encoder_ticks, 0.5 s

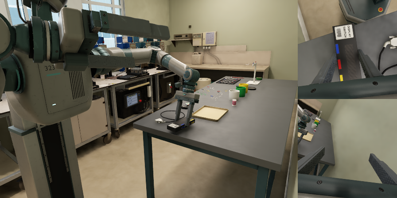R joints 50 30 -7 130 -96 74 -21, 554 -94 452, 42 90 -13, 84 -33 42, 128. L joints -41 92 23 114 102 -70 94, 392 482 39, -9 -30 -95, -96 27 0, 60. Torso joints 677. Camera 790 -443 465, -53 80 -28, 84 54 -5
2618,2390,1972,3522,952,2885,1810,128,1577,3090,2308,3344,3210,1248,3121,60,677

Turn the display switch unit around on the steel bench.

2618,2390,1972,3522,952,2885,1810,128,1562,3088,2291,3342,3199,1290,3152,50,677
